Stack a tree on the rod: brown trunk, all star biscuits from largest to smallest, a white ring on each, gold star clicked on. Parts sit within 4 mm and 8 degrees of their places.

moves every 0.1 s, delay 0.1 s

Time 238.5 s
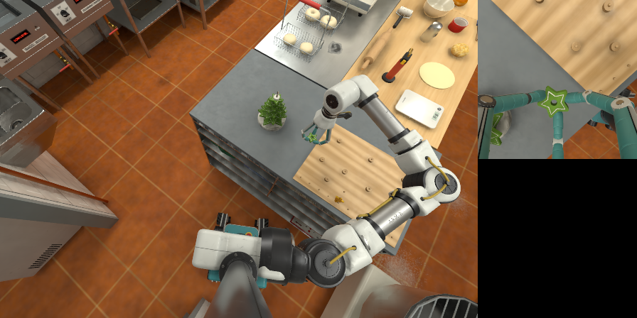C568 R574710360500600500457500409026t500476700i514509698m486509698e628647288

R465462543501514499500
R465462543501514499500e462479542
R465465544501513500500e461479538
R464468546501512500500
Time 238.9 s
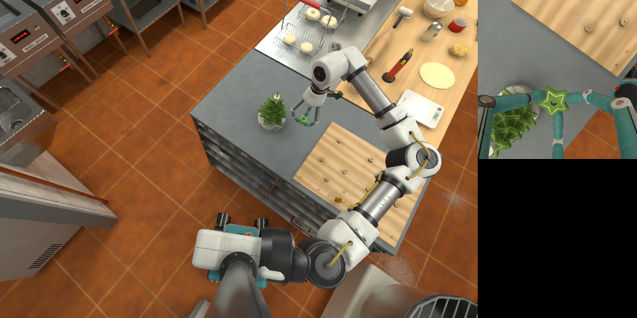C568 R562697376501600500443500418026t500476700i514509698m486509698e616641304

R463474548501510500500
R461481550501507500500
R460489551
R461497550501502499500
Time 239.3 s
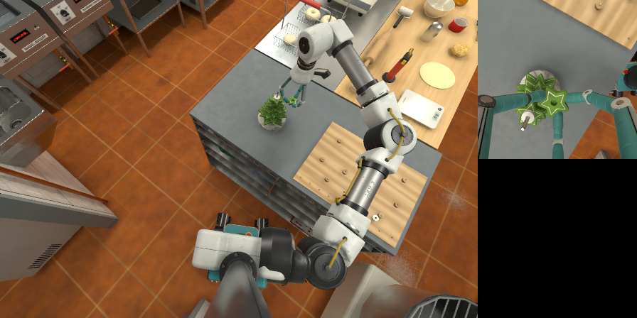C568 R548688395500600499434499425026t500476700i514509698m486509698e594634321

R468506540
R477513528
R488512515
hold
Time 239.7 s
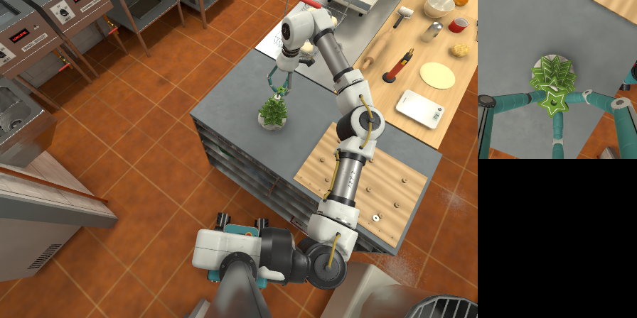C569 R540692407501600499434500425026t500476700i514509698m486509698e580634328

hold
hold
hold
hold
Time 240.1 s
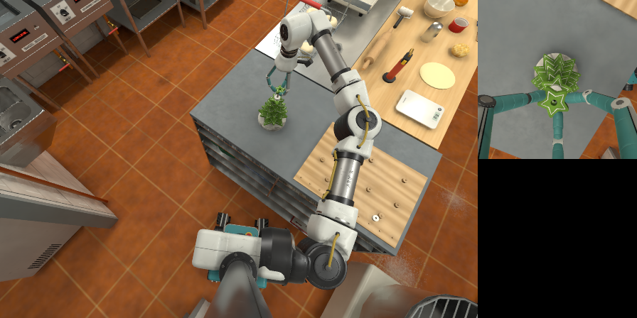C568 R540692407501600500434501425026t500476700i514509698m486509698e579635329

R497500498t500515495i499490498m502490498
R497503498
R497506498
R498509499499500500500
R498514499
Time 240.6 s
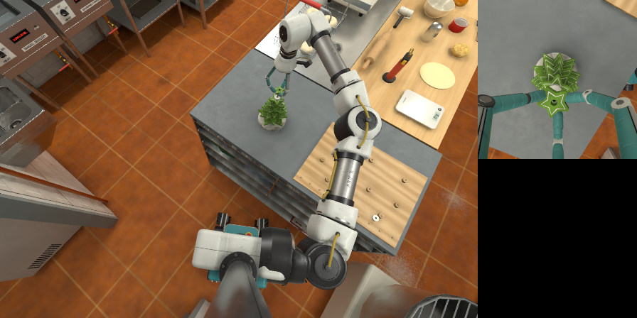C568 R539694407501600500434501425026t500476699i515509698m486509698e580636329

R498520499
R499521499
R499518498t500512497i499493499m502493499
R499510498t500504499i500498499m500497499
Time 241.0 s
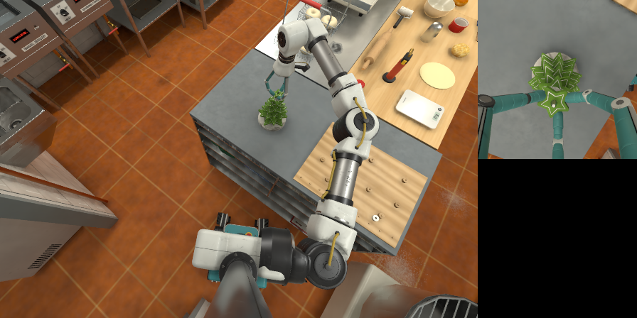C568 R539701407501600499434500425027t500476699i515509698m486510698e580639329

Rt500499500i501500500m499500500
Rt500499500i501500500m499500500
Rt500499500i502501500m498501500
Rt500498500i503501500m497501500
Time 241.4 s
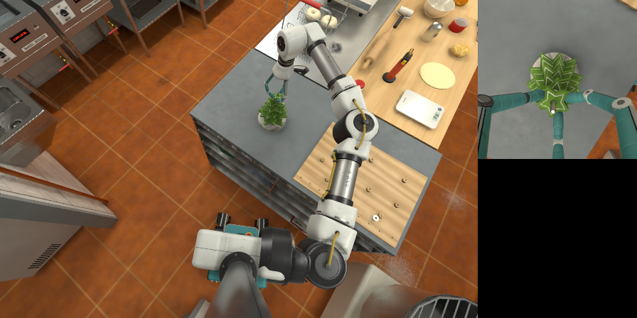C568 R539703407501600499434500425030t500473699i515510698m485510698e581640329

Rt500495500i507503500m493503500
Rt500495500i508504501m492504501
Rt500498500i506503501m493503501
Rt500502500i504501501
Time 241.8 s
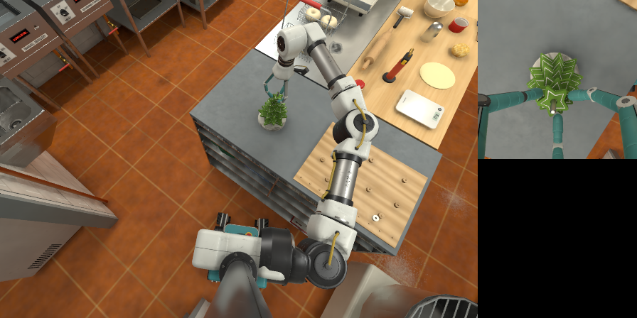C568 R539703407501600499434500425045t500468699i523514699m477514699e581640329

hold
hold
Ri500501500m499500500
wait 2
R501489493
R504479484
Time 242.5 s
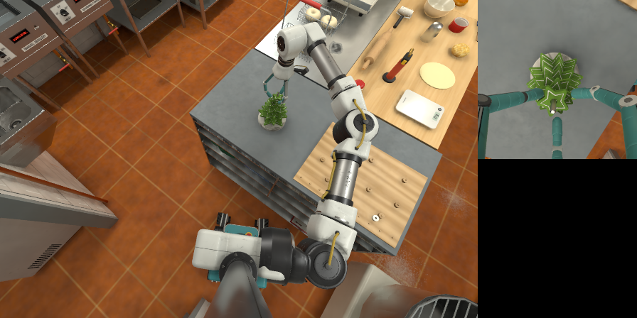C568 R539703407501600499434500425047t500470699i526515699m474515699e581640329

R511477466
R518484450t500502500i498498500m502499500
R528495442500498500500t500504500i496497500m504498500
R536505442500496500500t500504500m504498500
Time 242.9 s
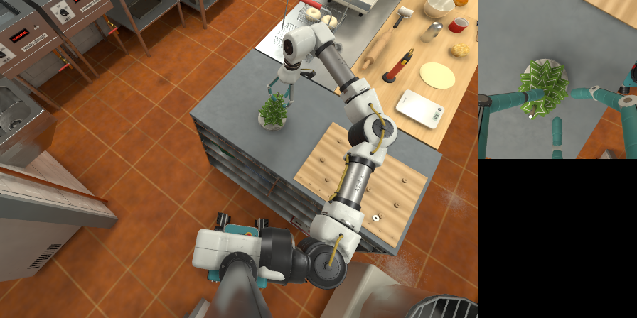C568 R545696393501600500434501425042t500472699i524514699m476514699e596638321

R541511445499495500500i497498499m503498499
R543515447499494500500t500506499i492495498m508495498
R544516448499494500500t500501500i498499500m502499500
R544516449499493500500t500504499i495497499m506497499
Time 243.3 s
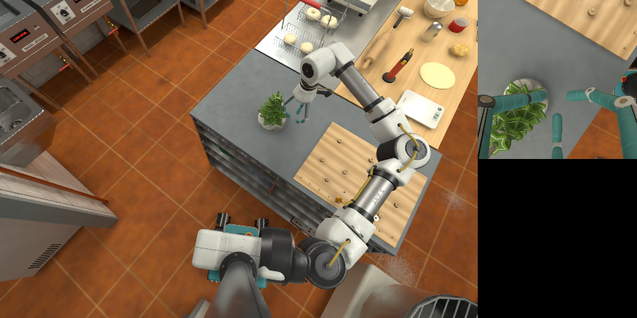C568 R560701374501600501439501421029t500478699i517510698m483510698e615642306

R544516449499493500500t500498501i504503501m496502501
R544516449499493500500
R544516449499494500500
R544516449499494500500e533507439
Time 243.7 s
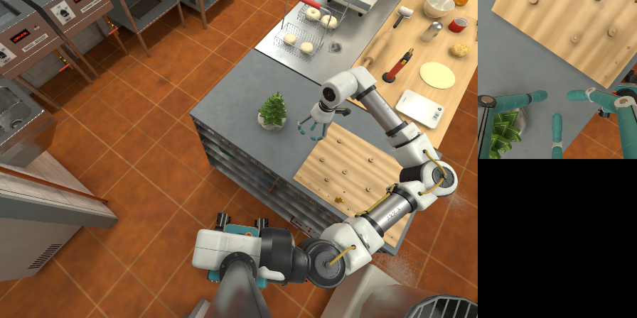C568 R575707357501600501446501416035t500476700i521512699m479512699e629646287

R544516449499494500500
R545516449499493500500
R545516449499493500500
R545516450499493500500
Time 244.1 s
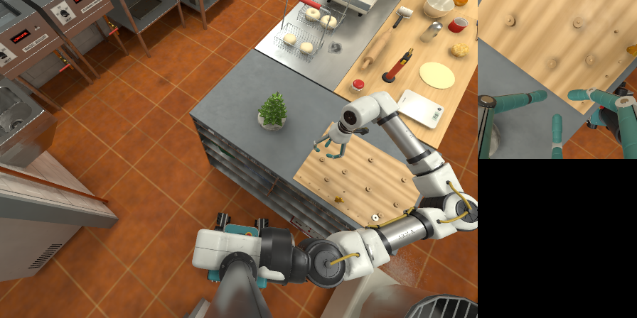C568 R591714340500600501453501412036t500476700i521512699m479512699e638649265

R544516450499494500500
R544515450499494500500
R544516449499494500500
R544515449500493500500
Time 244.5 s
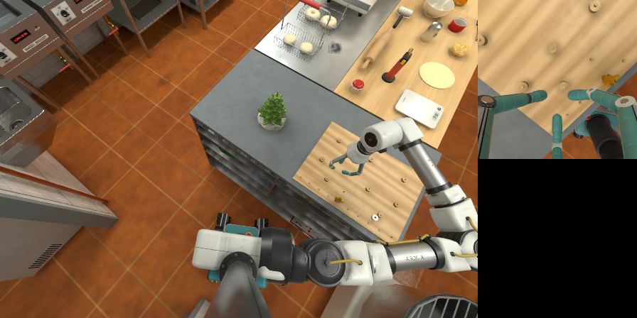C568 R605719325500600500459500409036t500476700i521512699m479512699e641650247

R544516449500493499500
R544515449500494499500
R544516449500494500500e487500438
R545516450500494500500e484500440
